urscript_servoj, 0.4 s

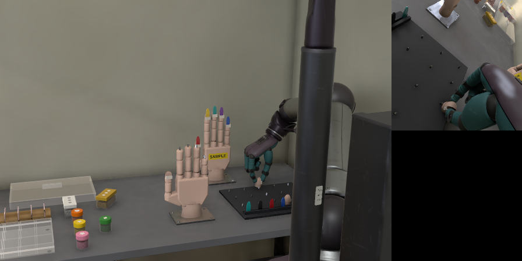R joints 37 57 24 52 16 85 -111, 610 -166 38, 1 1 -100, 7 100 1, 4, tips 15 31 124, 16 57 125, 6 43 72, -10 40 64, -21 39 58. Torso joints 539. Camera -708 657 616, 88 -40 -27, -42 -91 1
servoj([0.6530, 0.9982, 0.4177, 0.9153, 0.2738, 1.4811, -1.9383])
rq_move(244)
set_thumb([0.015, 0.031, 0.124])
set_index([0.016, 0.057, 0.125])
set_middle([0.006, 0.043, 0.072])
set_ring([-0.010, 0.040, 0.064])
set_little([-0.021, 0.039, 0.058])
set_torso([0.539])

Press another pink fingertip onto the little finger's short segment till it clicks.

servoj([0.6555, 0.9733, 0.4197, 0.9300, 0.2825, 1.4784, -1.9169])
rq_move(255)
set_thumb([0.016, 0.043, 0.121])
set_index([0.018, 0.044, 0.121])
set_middle([0.006, 0.043, 0.068])
set_ring([-0.010, 0.040, 0.060])
set_little([-0.020, 0.040, 0.055])
